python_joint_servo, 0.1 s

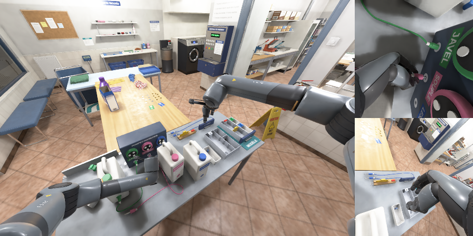R joints 88 57 -83 86 -114 67 -112, 656 -131 1268, 0 -1 -100, 97 -23 0, 34, tips 17 22 124, 26 72 124, 6 72 124, -13 40 67. L joints 32 39 -75 82 10 -57 -104, 591 208 938, 91 11 -39, 40 -16 90, 3, tips 18 -40 123, 25 -66 127, 6 -54 124, -13 -38 59. Torso joints 921. Base. Camera 135 3 1687, 77 3 -63, 4 -100 0
right.servo_j([1.539, 1.001, -1.441, 1.495, -1.988, 1.170, -1.962])
right.gripper.move(0.034)
right.move_thumb(0.017, 0.022, 0.124)
right.move_index(0.026, 0.072, 0.124)
right.move_middle(0.006, 0.072, 0.124)
right.move_ring(-0.013, 0.040, 0.067)
left.servo_j([0.552, 0.676, -1.315, 1.427, 0.182, -1.000, -1.813])
left.gripper.move(0.003)
left.move_thumb(0.018, -0.040, 0.123)
left.move_index(0.025, -0.066, 0.127)
left.move_middle(0.006, -0.054, 0.124)
left.move_ring(-0.013, -0.038, 0.059)
torso.move(0.921)
base.move(0.000, 0.000, 0.000)

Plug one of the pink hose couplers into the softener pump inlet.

right.servo_j([1.538, 0.992, -1.442, 1.484, -1.988, 1.170, -1.966])
right.move_thumb(0.017, 0.021, 0.123)
right.move_index(0.026, 0.073, 0.124)
right.move_ring(-0.013, 0.040, 0.066)
left.servo_j([0.562, 0.675, -1.312, 1.401, 0.194, -0.981, -1.826])
left.gripper.move(0.000)
left.move_thumb(0.022, -0.052, 0.119)
left.move_index(0.024, -0.051, 0.123)
left.move_ring(-0.013, -0.037, 0.060)
